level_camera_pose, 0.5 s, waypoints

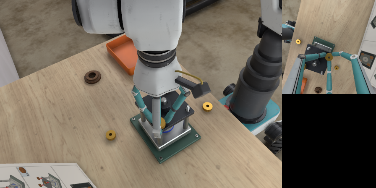R 6 466 280, 0 100 0, -92 0 -40, 22, tips 0 -17 199, 16 9 199, -14 10 199. Camera 594, -6 79 61, 100 8 0
R501616320500600500408500460022t500500500i500500500m500500500

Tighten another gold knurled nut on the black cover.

R501616320500600500432501574007t500510496i486493495m513490495
